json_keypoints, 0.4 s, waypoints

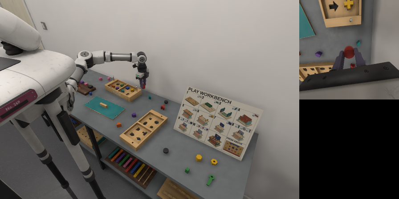R 789 -218 973, 0 0 -100, 98 -18 0, 30. Base. Camera -196 -659 1651, 74 29 -61, 35 -94 -3
{"arm": {"points": [789.4, -217.5, 1092.6, 764.7, -213.2, 972.6, 814.2, -222.4, 972.7]}, "base": [0.0, 0.0, 0.000]}

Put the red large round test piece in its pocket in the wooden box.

{"arm": {"points": [843.9, -69.0, 1080.9, 823.8, -71.1, 961.0, 864.1, -66.9, 960.9]}, "base": [0.0, -0.2, 0.000]}
